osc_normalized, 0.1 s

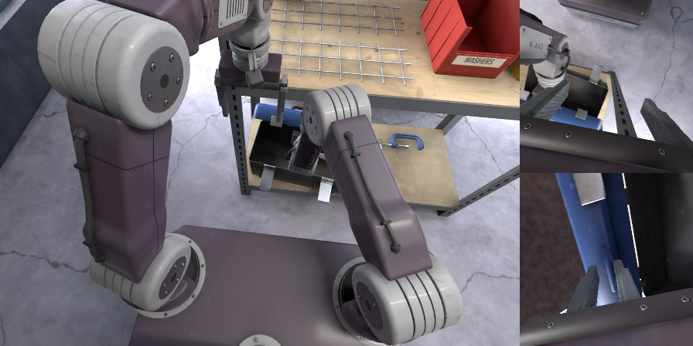R 593 -90 402, 84 -12 -53, -53 7 -85, 25. L 418 73 659, 0 0 -100, 0 100 0, 110. Camera 6 8 1152, 46 5 -88, 12 -99 0

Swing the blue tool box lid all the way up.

[0.036, -0.002, 0.016, -0.006, -0.070, 0.000, 0.54, 0.000, 0.000, 0.000, 0.000, 0.000, 0.000, -1.00]
